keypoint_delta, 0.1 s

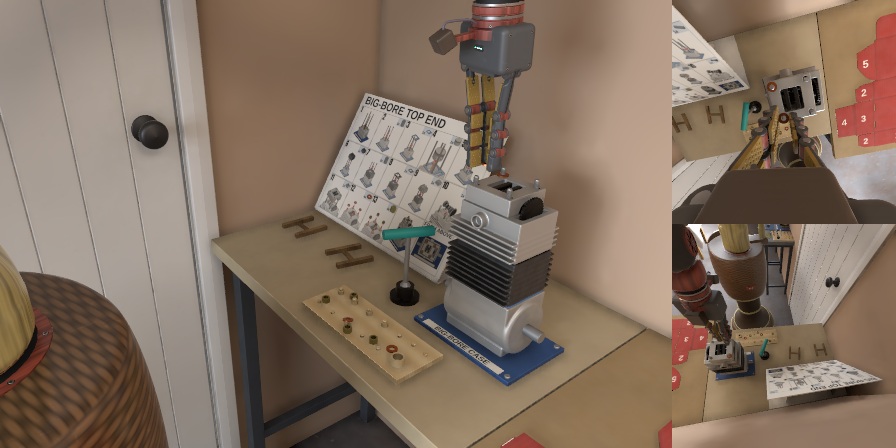R 216 256 751, 7 100 4, 42 1 -91, 16. Base. Camera 562, 0 44 90, 100 0 0

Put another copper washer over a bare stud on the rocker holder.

R553502490500501497504500509 B500500500
